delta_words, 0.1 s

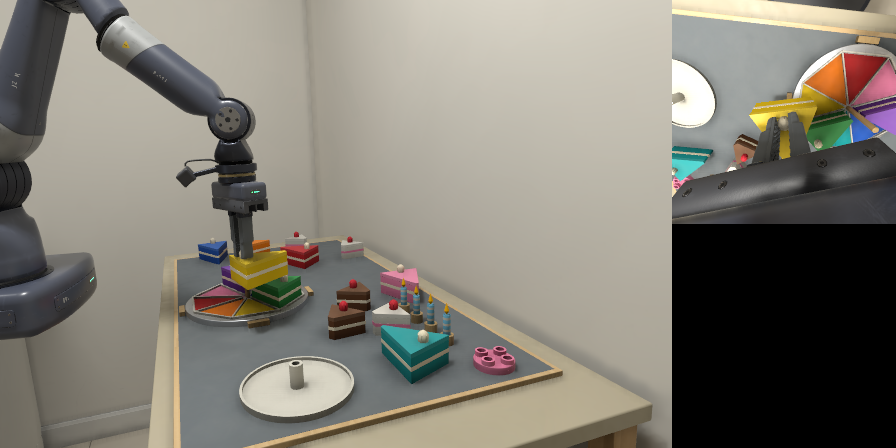R -172 190 795, 0 100 -1, -66 0 75, 14. Base. Camera 348, -1 19 98, 100 5 0

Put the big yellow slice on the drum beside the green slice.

R right 1 up 13 away 12 ccw 24 close 4 B500500500
